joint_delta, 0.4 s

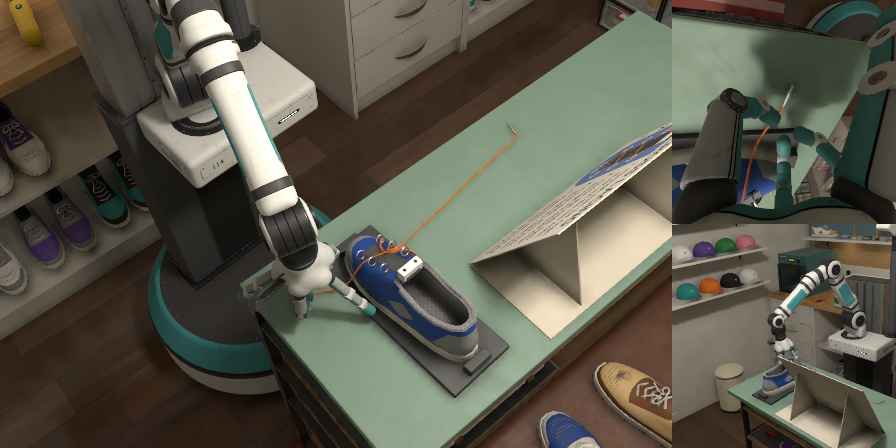R joints 15 20 106 6 64 -148, 517 -100 35, -14 14 -98, -62 76 20, 23, tips 0 -20 133, 112 -36 129, 12 16 132, -12 16 133, -108 -35 133. Torso joints 564. Base. Camera 1087 -420 1114, -48 33 -81, 66 75 -8

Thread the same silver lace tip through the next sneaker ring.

R524450614550328369501t500500500i500500500m500500500r500500500l496499495 B500500500
